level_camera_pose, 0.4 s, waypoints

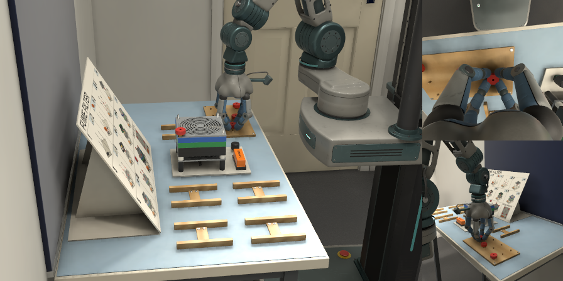R 73 669 1501, 0 100 0, -68 0 -74, 18, tips 0 -18 157, 19 0 157, 0 20 158, -19 0 157. Base. Camera 696, 1 44 90, 100 -1 0
R518667625500600500432500426018t500500500i500500500m500500500r500500500 B500500500

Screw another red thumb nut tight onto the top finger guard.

R518663625500600500432500427004t500511495i485500493m500482491r516500493
